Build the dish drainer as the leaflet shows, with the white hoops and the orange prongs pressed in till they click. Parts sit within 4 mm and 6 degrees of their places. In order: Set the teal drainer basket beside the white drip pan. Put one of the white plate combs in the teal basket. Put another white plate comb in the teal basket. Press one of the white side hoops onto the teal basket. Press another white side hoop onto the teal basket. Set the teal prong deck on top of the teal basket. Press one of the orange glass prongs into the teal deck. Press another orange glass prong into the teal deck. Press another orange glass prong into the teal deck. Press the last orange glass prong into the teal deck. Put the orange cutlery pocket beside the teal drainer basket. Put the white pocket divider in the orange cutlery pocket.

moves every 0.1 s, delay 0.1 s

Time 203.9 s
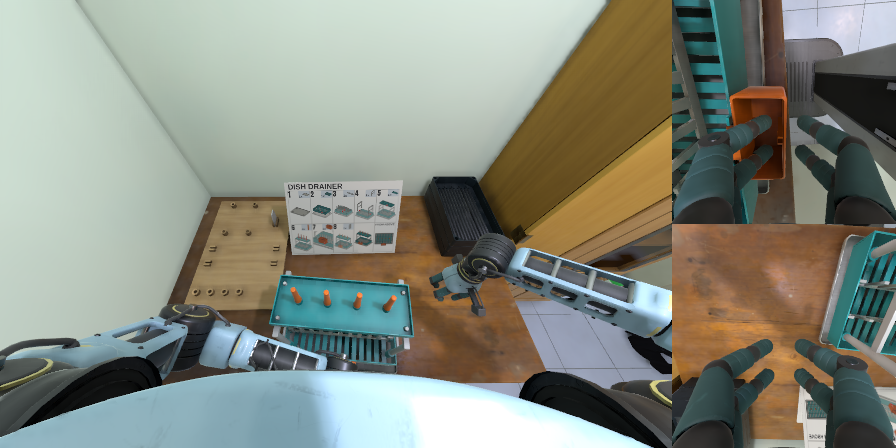C555 R575655300500600500400500495022t519481631i519519631m481519631r481481631e621569248 L499686249499600499492499400028t519522631i519478631m481479631r481522631e427611267

L494468499500499500500
L485476499500497500500e484494505
L470486498500493500500e470491502
L454494497500489499500e455486496
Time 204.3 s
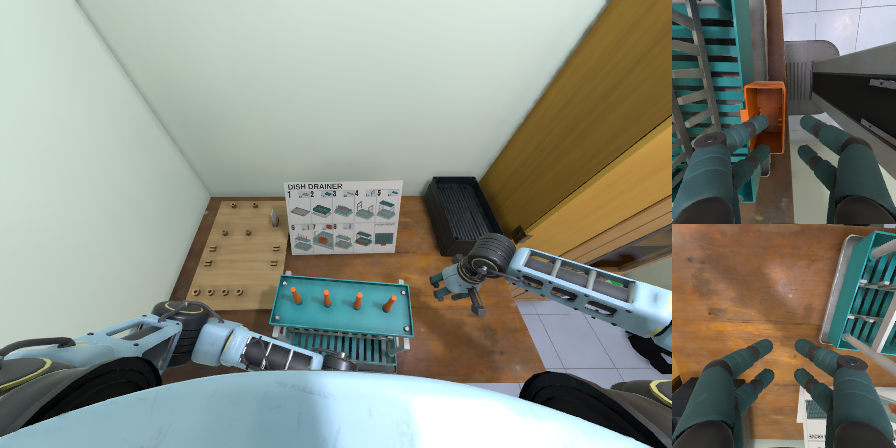C555 R575655300500600500400500495022t519481631i519519631m481519631r481481631e621569248 L497676249500600499493499400031t519524631i519476631m481476631r481524631e424610268

L442498496500485499500e442481489
L434501495501482499500e436474483
L430502495501480499500e434466478
L429502495501479499500e435459475
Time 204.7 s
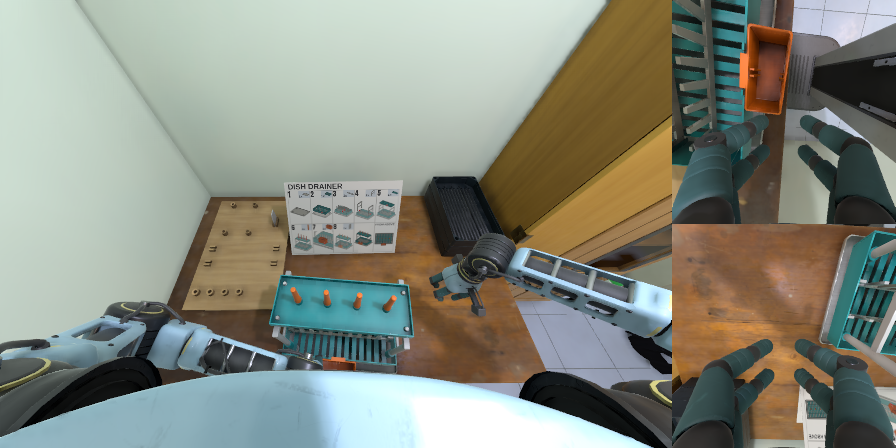C555 R575655300500600500400500495022t519481631i519519631m481519631r481481631e621569248 L480674248501600499508499400031t519524631i519476631m481476631r481524631e407604265

L429502496501477498500e439453472
L430502495501477498500e446449471
L433502495501477499500
L437501496501477499500
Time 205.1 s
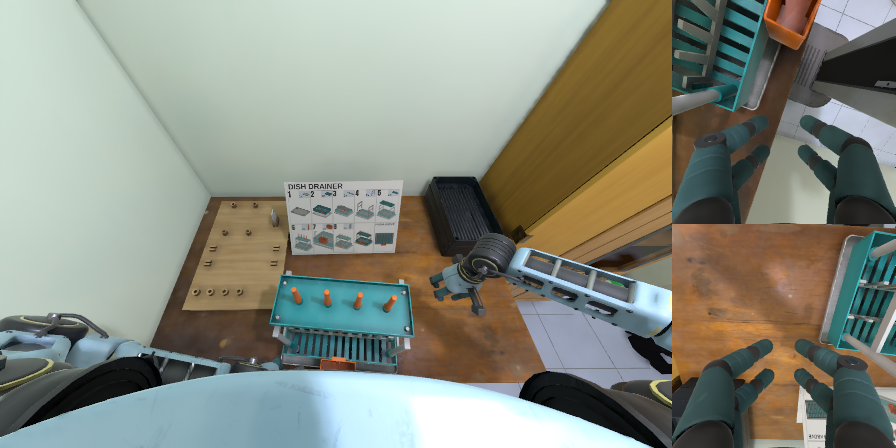C555 R575655300500600500400500495022t519481631i519519631m481519631r481481631e622569248 L457675247504600500534499406032t519524631i519476631m481476631r481524631e386589257

L445501496501480499500
L456501497501483499500
L470501497501489500500
L483501498501494500500
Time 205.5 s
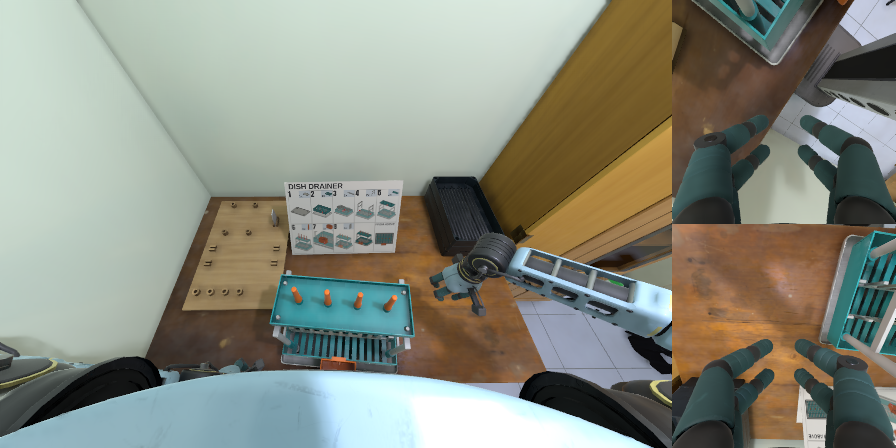C555 R575654300500600500400500495022t519481631i519519631m481519631r481481631e622569248 L438675246505600502555499417032t519524631i519476631m481476631r481524631e375574249

L493500499
hold
hold
hold
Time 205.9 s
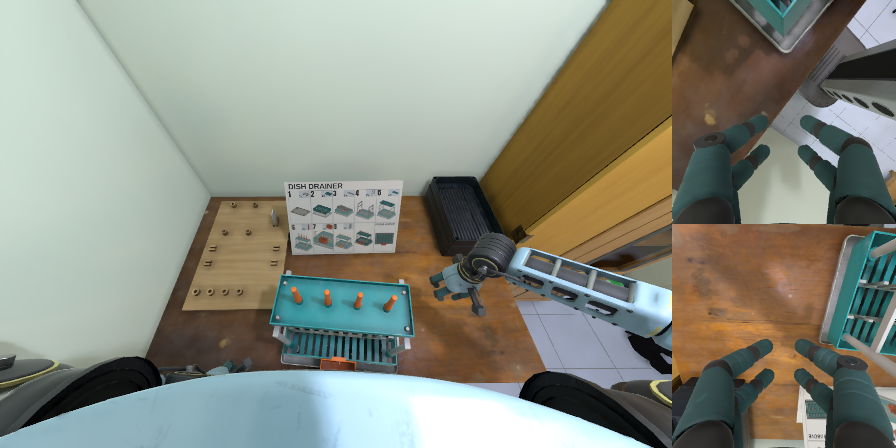C555 R575655300500600500400500495022t519481631i519519631m481519631r481481631e622569248 L434675246505600503559500420032t519524631i519476631m481476631r481524631e374570247

hold
hold
L501501499
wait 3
B500500499
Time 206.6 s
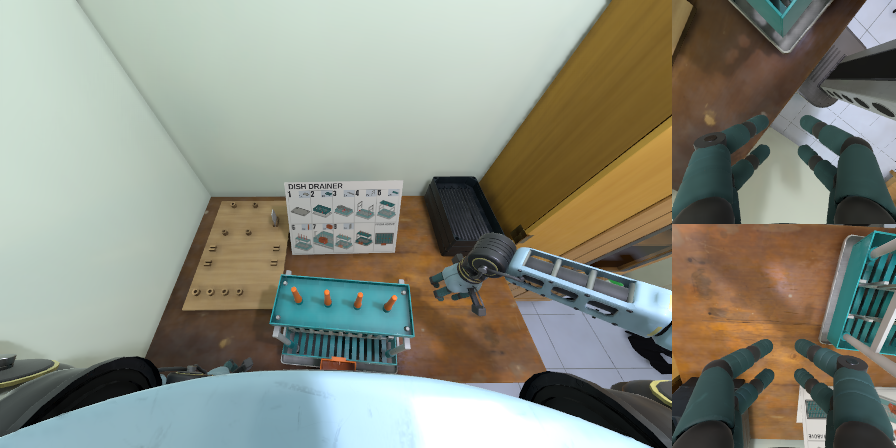C555 R575655300500600500400500495022t519481631i519519631m481519631r481481631e622569248 L434676246505600503559500420032t519524631i519476631m481476631r481524631e374571247

B504503490
B510509474
B516515457
B521519445
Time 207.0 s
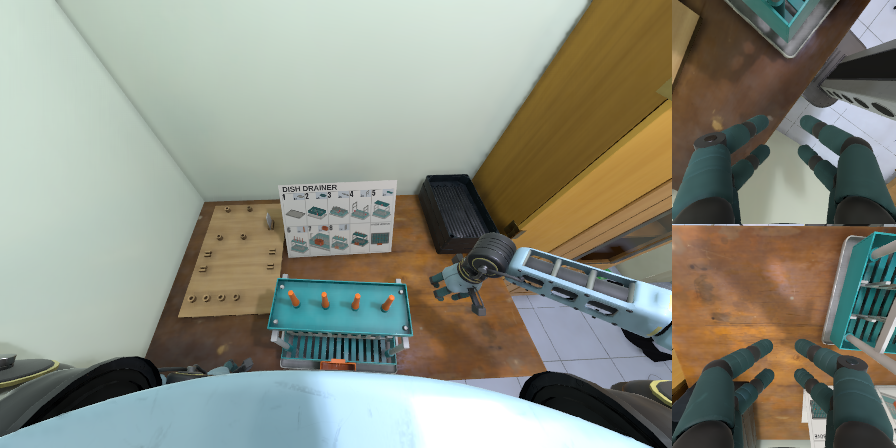C555 R575655301500600501400500495022t519481631i519519631m481519631r481481631e621569251 L434675247505600504559500420032t519524631i519476631m481476631r481524631e374571245

B524521438
B525521437
B523519441
B519515451
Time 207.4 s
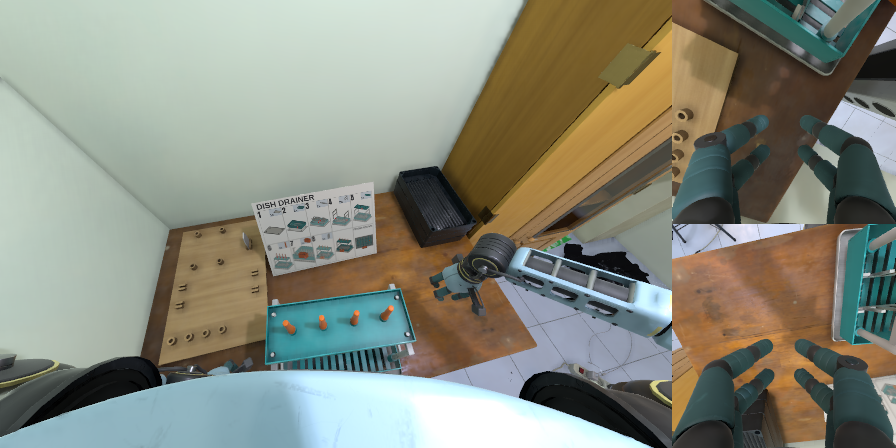C555 R575654300500600500400500495022t519481631i519519631m481519631r481481631e623569249 L435676246505600503559500420032t519524631i519476631m481476631r481524631e376571243

B512511466
B505505484
hold
hold
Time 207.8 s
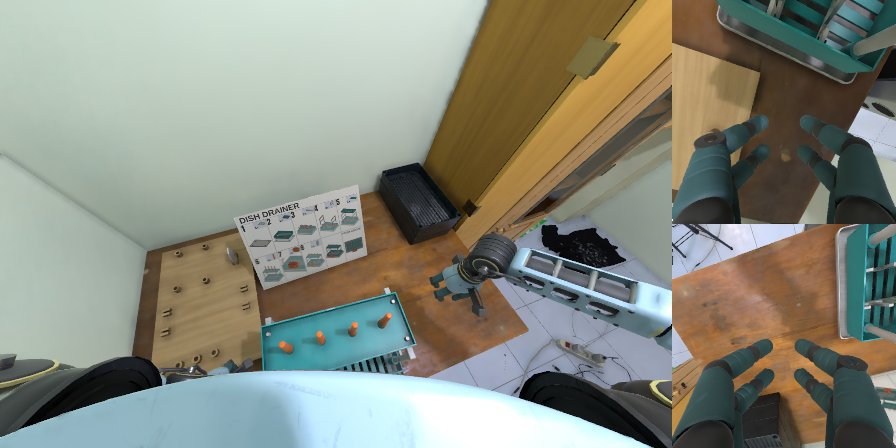C555 R575654300500600500400500495022t519481631i519519631m481519631r481481631e622568247 L435676245505600503559499420032t519524631i519476631m481476631r481524631e375571246

hold
hold
hold
hold
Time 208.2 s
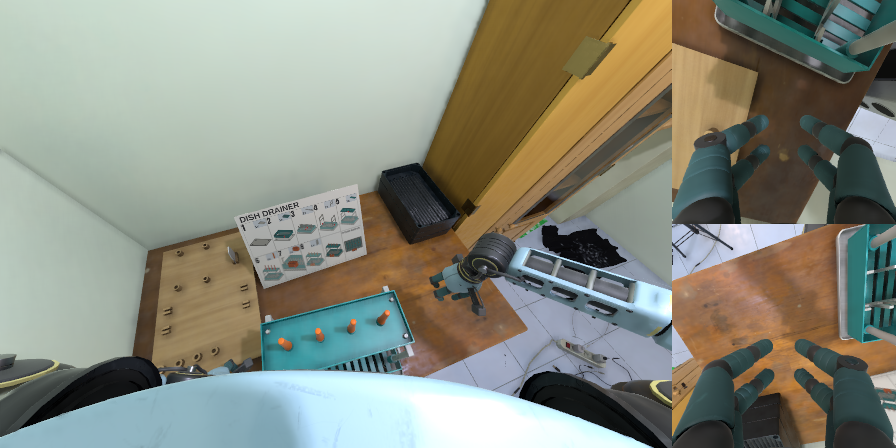C555 R575655300500600500400500495022t519481631i519519631m481519631r481481631e622569248 L434676246505600503559500420032t519524631i519476631m481476631r481524631e374571247

hold
hold
L497500509500496500500
L492500520501491499500
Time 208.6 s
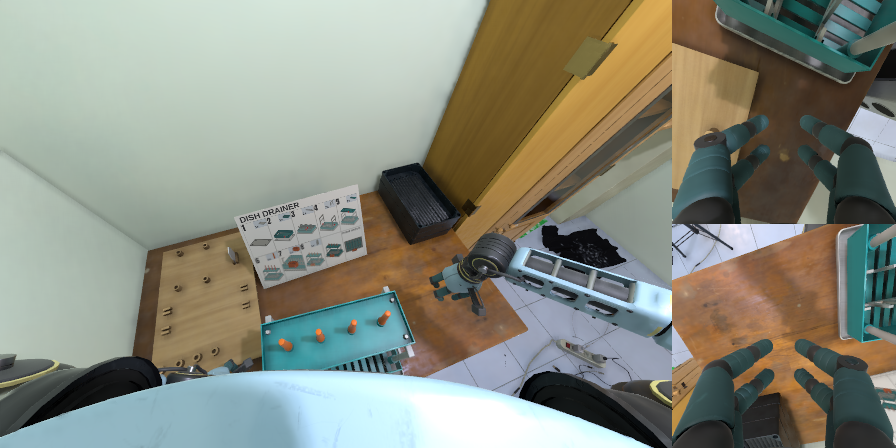C555 R575654300500600500400500495022t519481631i519519631m481519631r481481631e622569248 L434676246505600503560500420032t519524631i519476631m481476631r481524631e374571247

L487501534501485499500
L484501544502481499500
L482501551502478499500
L481501554502477498500
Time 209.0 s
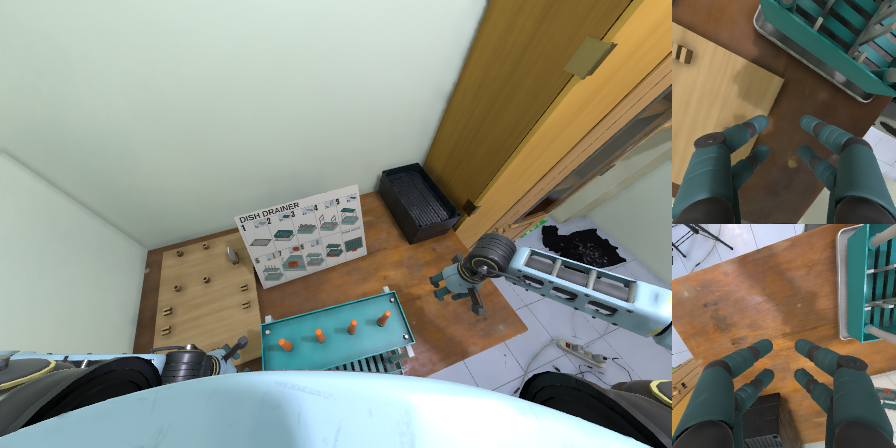C555 R575654300500600500400500495022t519481631i519519631m481519631r481481631e622569248 L430676258505600505572500431032t519524631i519476631m481476631r481524631e374568248

L480501555502476498500
L479501556502476499500
L479501557503476499500
L480501557503476499500
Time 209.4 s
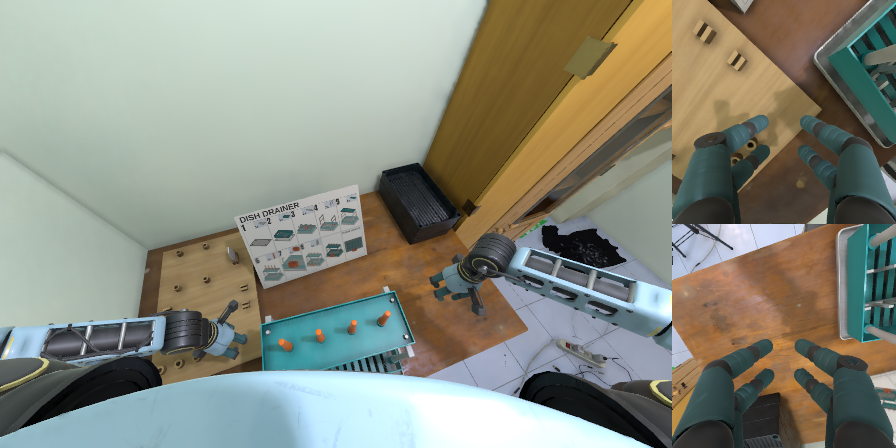C555 R575654300500600500400500495022t519481631i519519631m481519631r481481631e622569248 L424677276505600508588499453032t519524631i519476631m481476631r481524631e373566250

L480501557503476499500
L480501559503476500500
L478501560503476500500
L478500562503476500500e509511521
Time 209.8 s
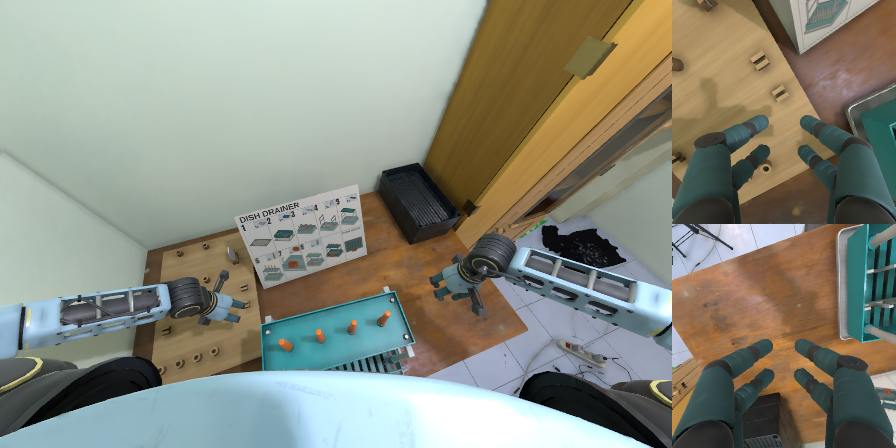C555 R575654300500600500400500495022t519481631i519519631m481519631r481481631e622569248 L417677296503599512598500480032t519524631i519476631m481476631r481524631e375568253

L477500563502477500500e511512524
L477500564502477500500e513513526
L478501564502479501500e516515527
L478501564503480501500e519516530
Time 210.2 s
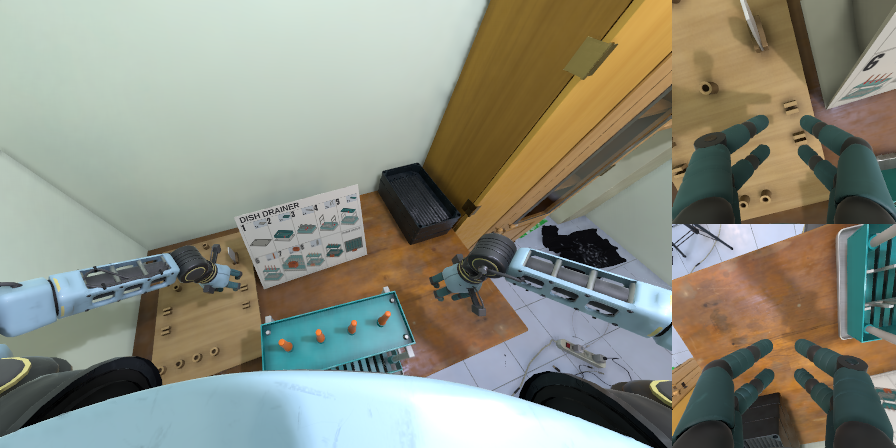C555 R575654300500600500400500495022t519481631i519519631m481519631r481481631e622568248 L409678318500599514600499507032t519524631i519476631m481476631r481524631e378572260

L480501559503482501500
L481501553502485501500
L485502542502489501500
L489503531501492501500
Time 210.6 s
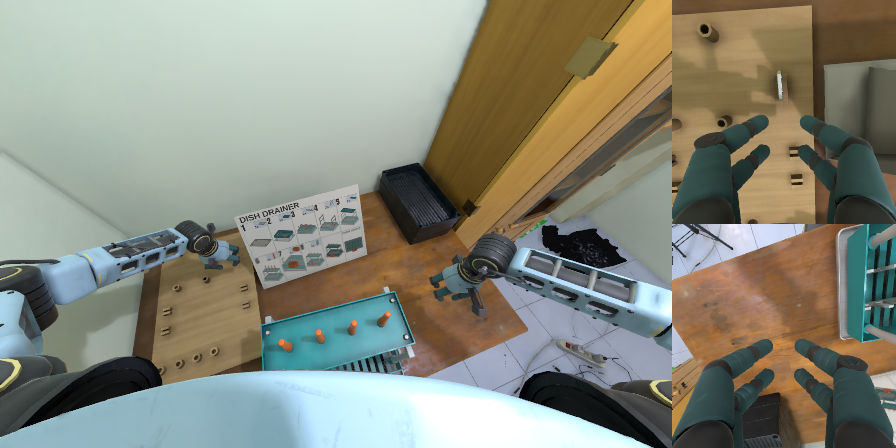C555 R575654300500600500400500495022t519481631i519519631m481519631r481481631e622568248 L402679337496599516596500527032t519524631i519476631m481476631r481524631e384577270

L493503518
L496502508501498501500
hold
hold
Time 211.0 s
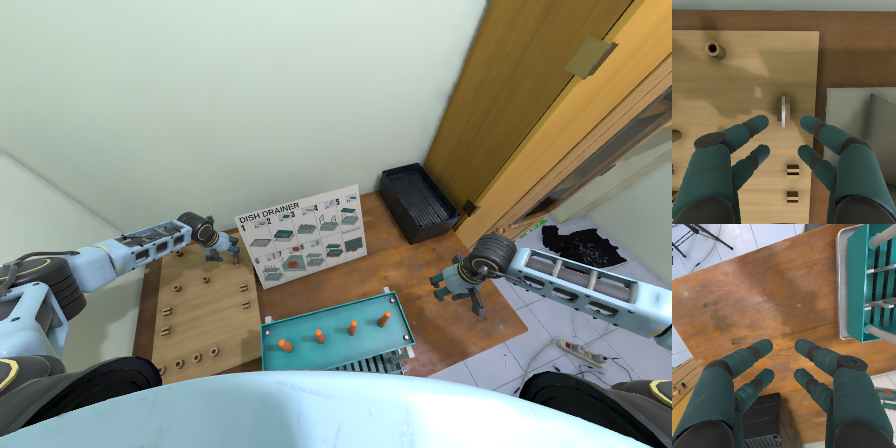C555 R575654300500600500400500495022t519481631i519519631m481519631r481481631e622568247 L400680344495599516595500532032t519524631i519476631m481476631r481524631e389580274

hold
hold
L501507499t500496500i500504500m500504500r500496500
L501515499
L501524499t500496500i500504500m500504500r500496500
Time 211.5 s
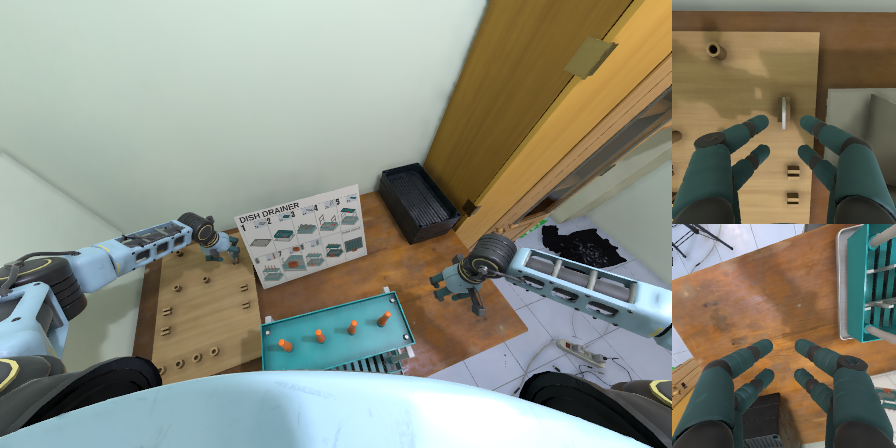C555 R575654300500600500400500495022t519481631i519519631m481519631r481481631e622568248 L400680344494598517595500532030t519523631i519477631m481477631r481523631e389580275

L500528499t500496500i500504500m500504500r500496500
L500529499t500496500i500504500m500504500r500496500
L500527499t500496500i500504500m500504500r500496500
L500521499t500496500i500504500m500504500r500496500
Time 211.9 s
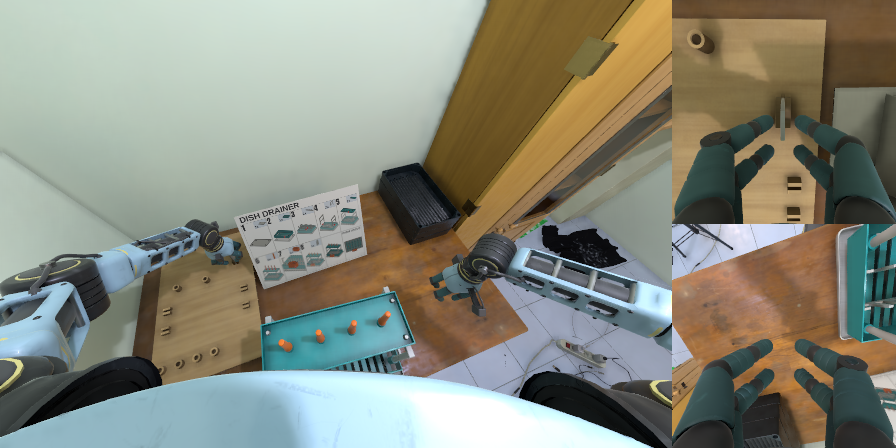C555 R575654300500600500400500495022t519481631i519519631m481519631r481481631e622568248 L400689344495599516595500532020t519518631i519482631m481482631r481518631e395586277

L500514498t500496500i500504500m500504500r500496500
L500507499t500496500i500504500m500504500r500496500
Lt500496500i500504500m500504500r500496500
Lt500496500i500504500m500504500r500496500
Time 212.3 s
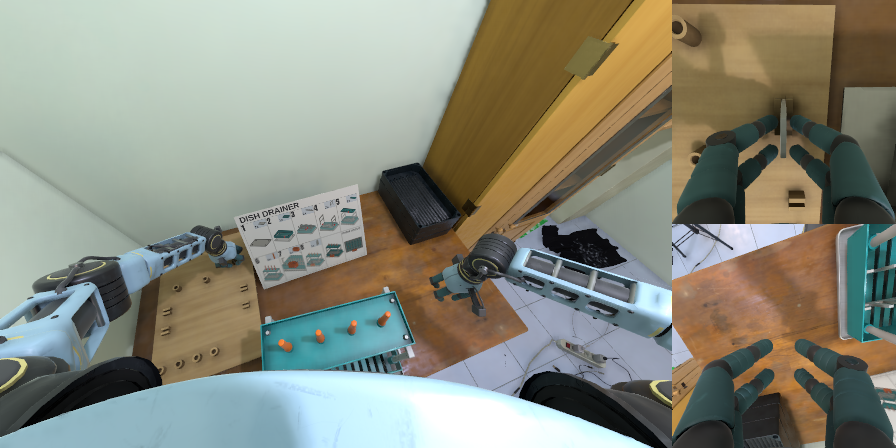C555 R575654300500600500400500495022t519481631i519519631m481519631r481481631e622568247 L400695344494598516595500532010t519513631i519486631m481487631r481514631e399589278

L500500499t500496500i500504500m500504500r500496500
Lt500496500i500504500m500504500r500496500
Lt500496500i500504500m500504500r500496500
Lt500501500i500499500m500504500r500496500
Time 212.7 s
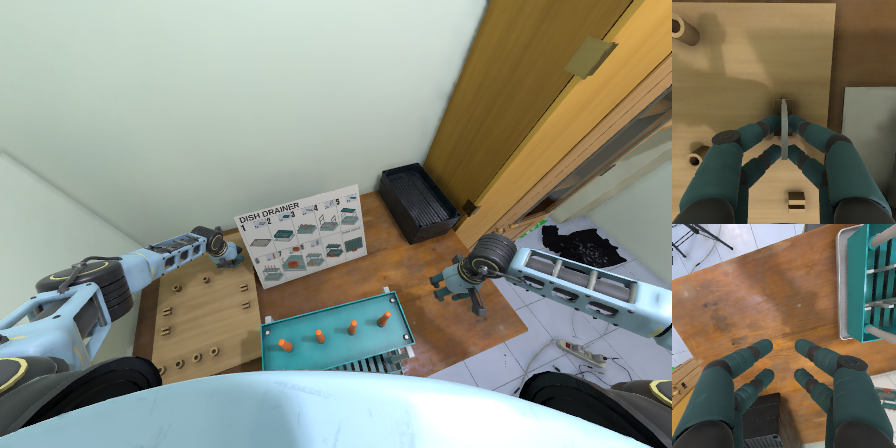C555 R575654300500600500400500495022t519481631i519519631m481519631r481481631e622568248 L400695344494598517595500532002t519508631i519490631m481491631r481509631e399590278

Lt500499499i500501499m500502500r500498500
L500498499t500485492i500522488m500520489r500480489
L500495499t500473483i500538472m500536472r500465472
L500491499t500468476i500545458m500542458r500458458
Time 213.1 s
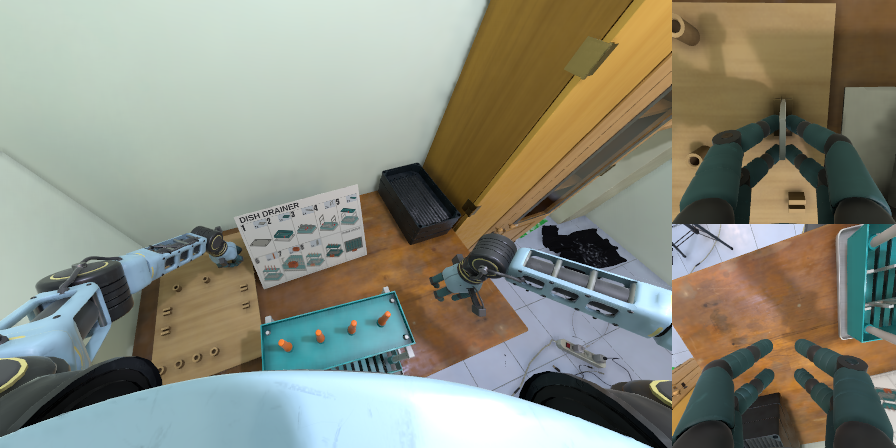C555 R575655300500600500400500495022t519481631i519519631m481519631r481481631e622568248 L400695344494598517595500532000t519507630i519491631m481494631r481506631e399590278

L500487499r500459460
L500481499m500541460
L500475499t500470478
L500469497e480480494
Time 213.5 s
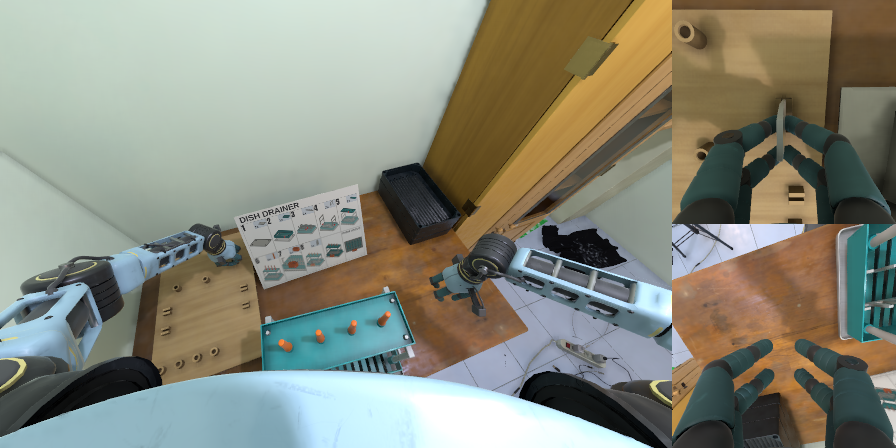C555 R575654300500600500400500495022t519481631i519519631m481519631r481481631e622568248 L400692344494598517595500532000t519505629i519492630m481496630r481504629e396587277

L501467492500501500500e477477491
L503467481500503500500
L505469466500506500500
L507472453500509499500
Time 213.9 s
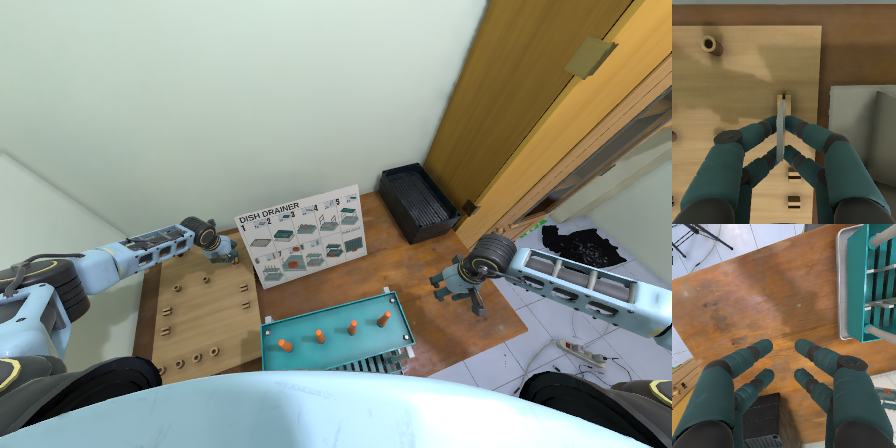C555 R575655300500600500400500495022t519481631i519519631m481519631r481481631e622568247 L400681342494598517595500531000t519505629i519492630m481496630r481504629e388580273

L509476445499510499500
L509481447499510499500
L508485455499509499500
L506490467499507499500
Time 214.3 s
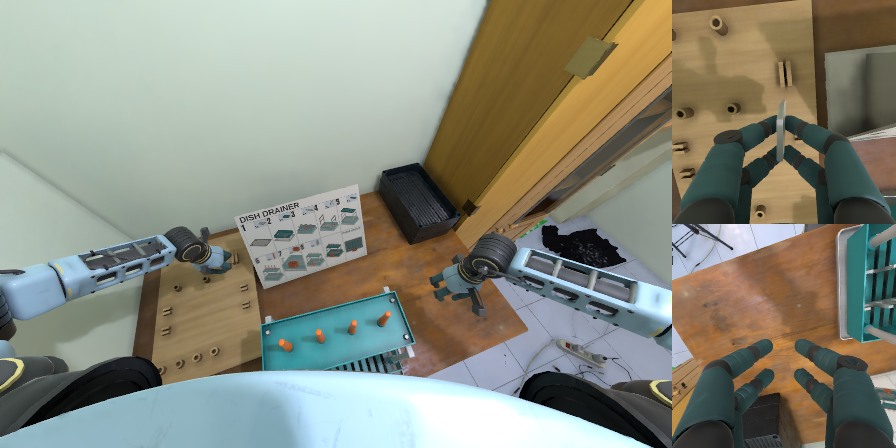C555 R575654300500600500400500495022t519481631i519519631m481519631r481481631e622568248 L403673326496598518598500521000t519505629i519492630m481496630r481504629e378571263

hold
hold
hold
hold
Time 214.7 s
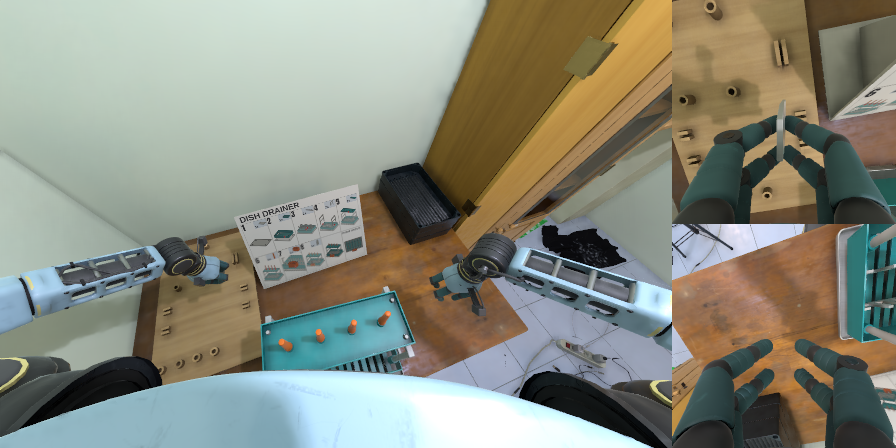C555 R575654300500600500400500495022t519481631i519519631m481519631r481481631e622568248 L404670318498598518599500515000t519505629i519492630m481496630r481504629e376567258

hold
hold
B497496503
B491490508
B484483514
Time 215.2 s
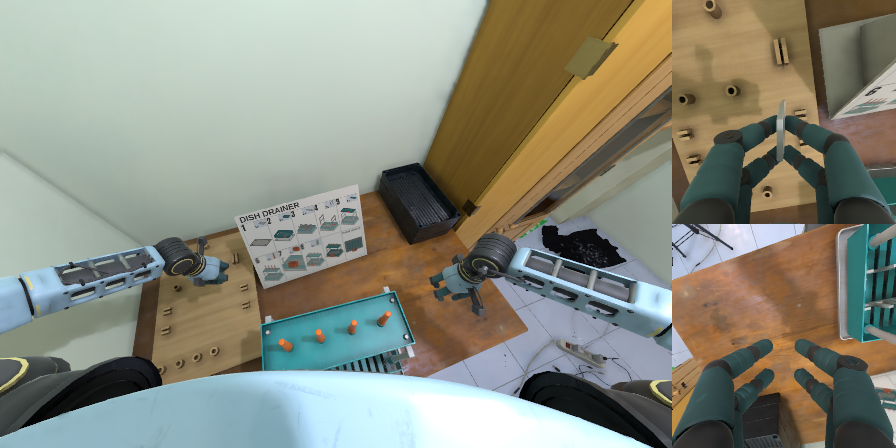C555 R575654300500600500400500495022t519481631i519519631m481519631r481481631e623568247 L405671318498599517599499515000t519505629i519492630m481496630r481504629e376567257

L503497496 B479476519
B474469525
B469463529
B464459533
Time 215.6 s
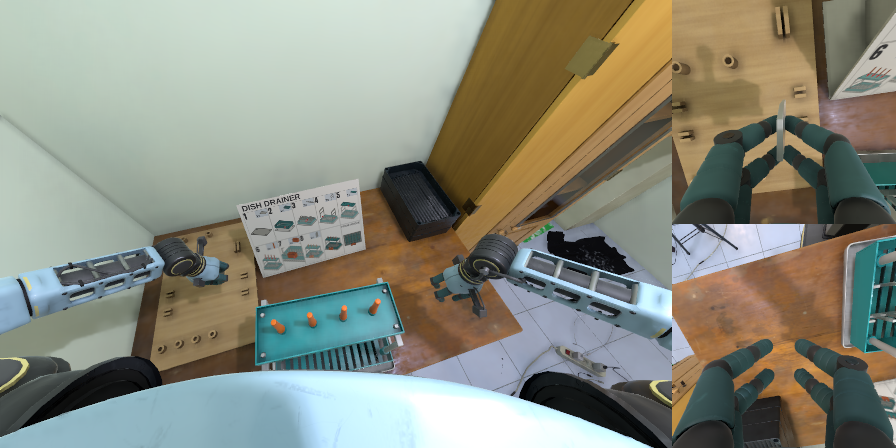C555 R576654299500600500400500495022t519481631i519519631m481519631r481481631e623568247 L405670317498598517599499515000t519505629i519492630m481496630r481504629e376567257

B461455536
B459451539
B458448541
B457448542
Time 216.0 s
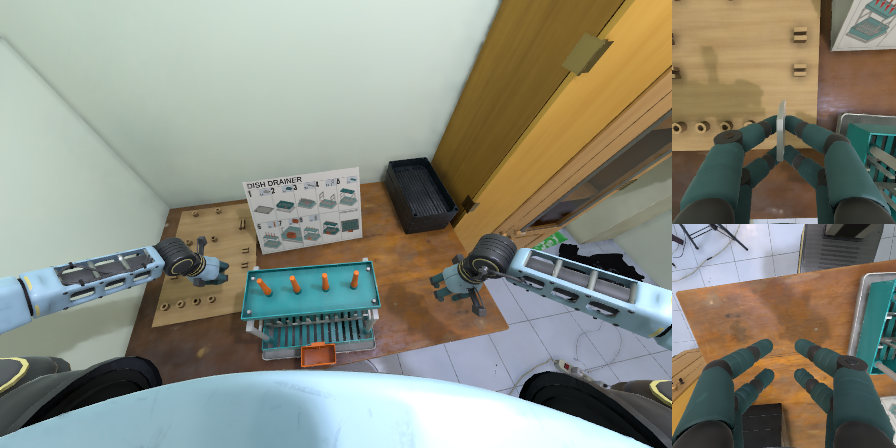C555 R575654300500600500400500495022t519481631i519519631m481519631r481481631e623568247 L405670318498598517599499515000t519505629i519492630m481496630r481504629e376567257

B456448541
B457449541
B459450540
B461453537
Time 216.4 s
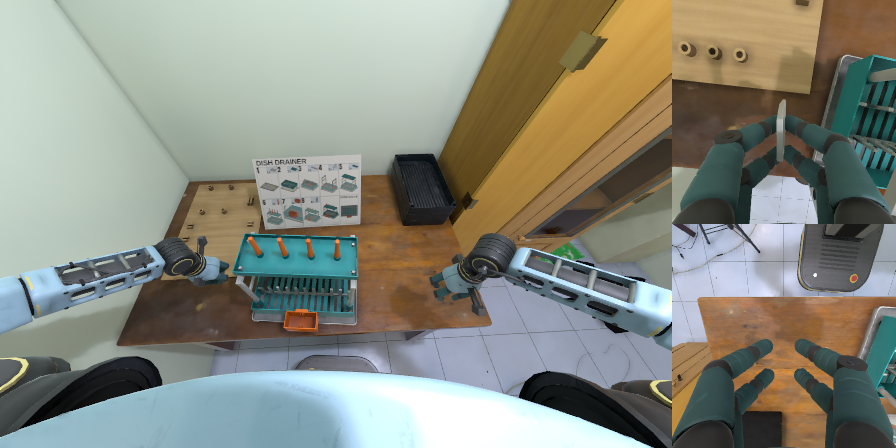C555 R575654300500600500400500495022t519481631i519519631m481519631r481481631e622569248 L404670318498598517599500515000t519505629i519492630m481496630r481504629e375567258

B464458533
B468463530
B473468526
B478474521
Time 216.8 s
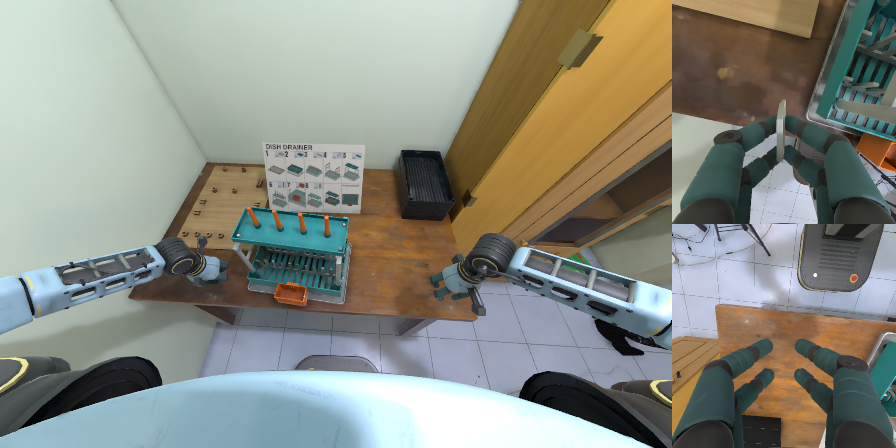C555 R575655301500600500400500495022t519481631i519519631m481519631r481481631e621569249 L404670319498598517599500515000t519505629i519492630m481496630r481504629e375567259

B483481515
B489488510
L498501500500500500500 B495495505
Lt500471479i500544457
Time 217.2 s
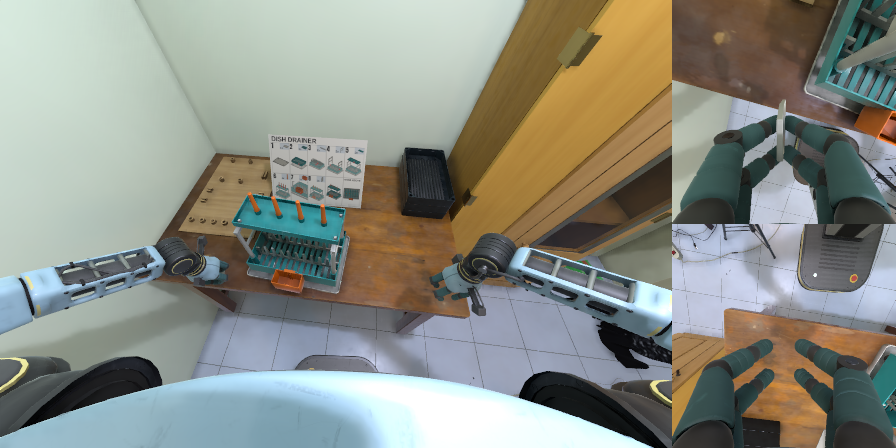C555 R575655301500600500400500495022t519481631i519519631m481519631r481481631e621569249 L404670319498598517599500515000t519505629i519492630m481496630r481504629e375567259

hold
hold
hold
hold
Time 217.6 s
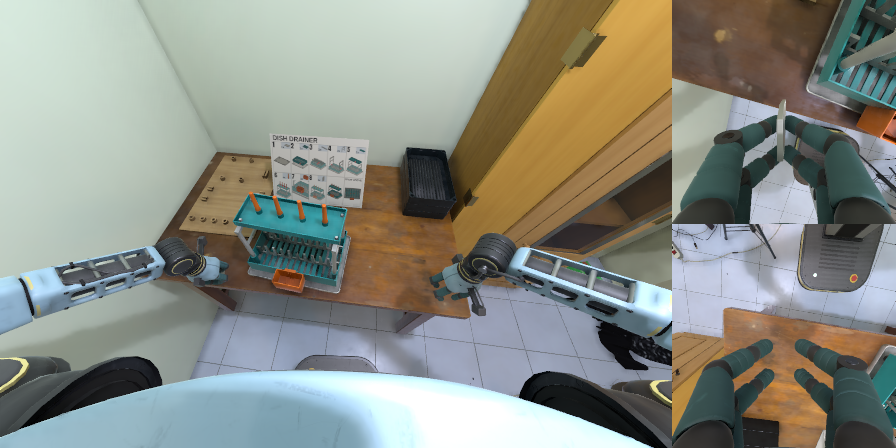C555 R575654300500600500400500495022t519481631i519519631m481519631r481481631e622569247 L405671318498598517599500515000t519505629i519493630m481496630r481504629e376567257

hold
hold
L500500500
hold
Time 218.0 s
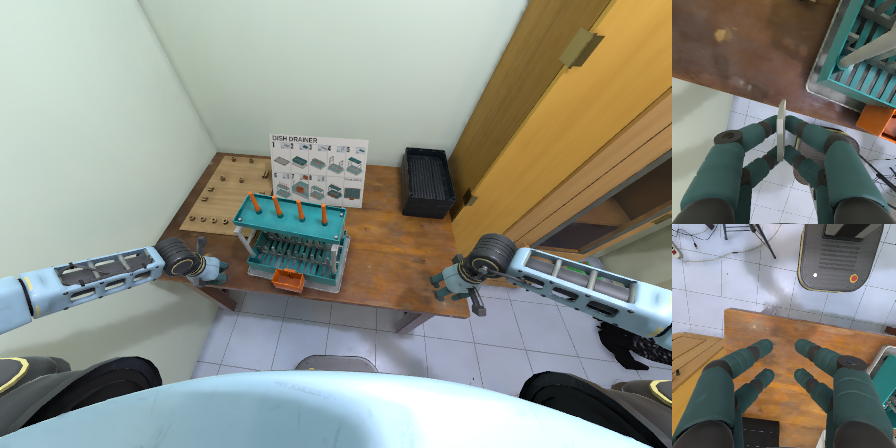C555 R575654300500600500400500495022t519481631i519519631m481519631r481481631e622568248 L404670318498598517599500515000t519505629i519493630m481496630r481504629e375567258

hold
hold
L511496498500502500500
L522493496500505501500
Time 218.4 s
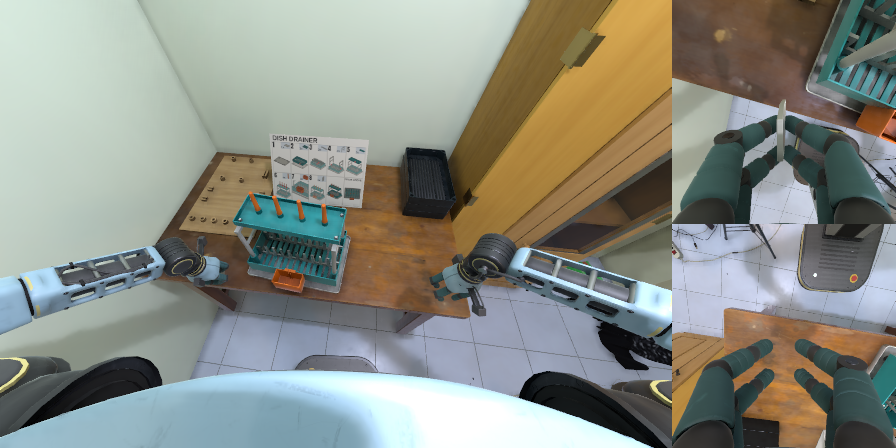C555 R575654300500600500400500495022t519481631i519519631m481519631r481481631e622568248 L405670318498598517599500515000t519505629i519493630m481496630r481504629e375567258

L537489495501508501500
L548487494501510501500
L556485493501512501500
L560484492500513501500
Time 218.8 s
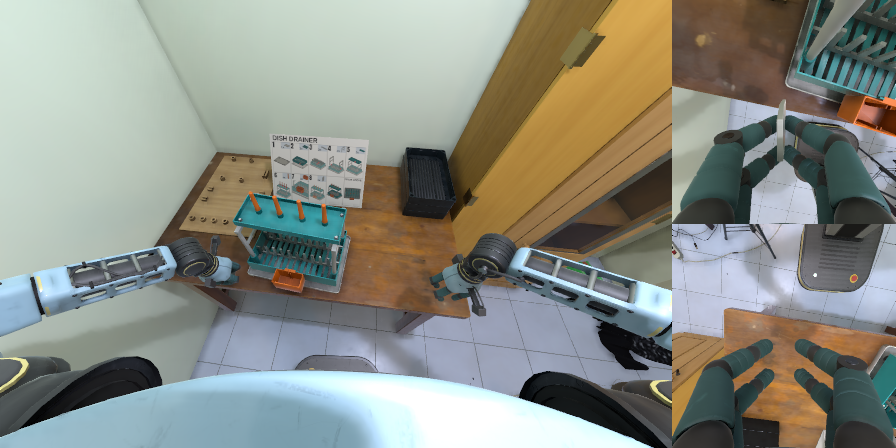C555 R575654300500600500400500495022t519481631i519519631m481519631r481481631e622568248 L417667316498598518600501505000t519505629i519493630m481496630r481504629e376569259

L561484492500513501500
L562486493500513501500e516517523
L561490494501512501500
L557495495501510501500
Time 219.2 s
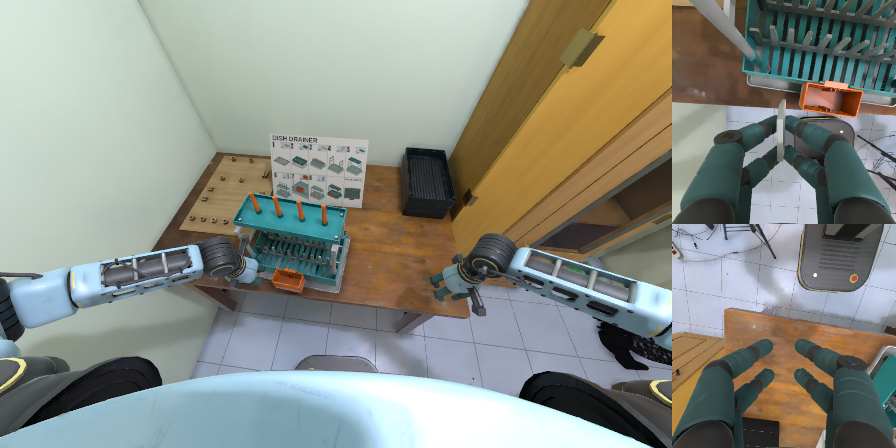C555 R575654300500600500400500495022t519481631i519519631m481519631r481481631e622568248 L437662314499598518600502490000t519505629i519493630m481496630r481504629e380574264

L549503497500508501500
L538511500500506501500
L524521504500505500500
L513527507
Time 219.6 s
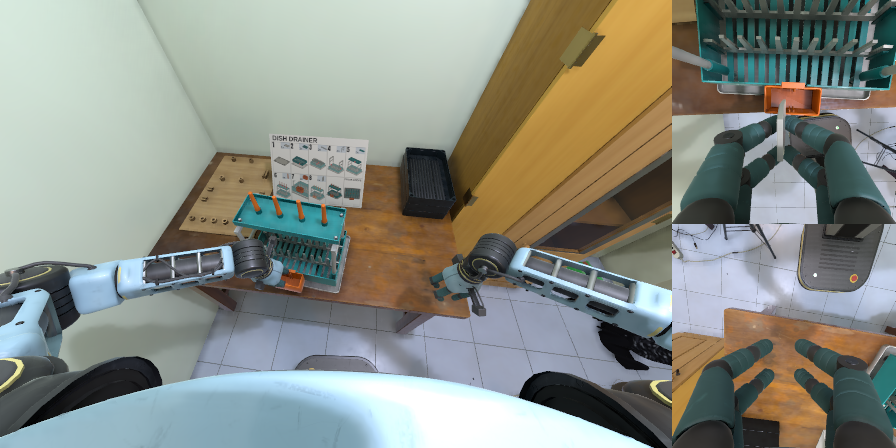C555 R575655300500600500400500495022t519481631i519519631m481519631r481481631e622568248 L453664314500598519598504481000t519505629i519493630m481496630r481504629e388581272

L506528507
L502524506
L501516504
hold
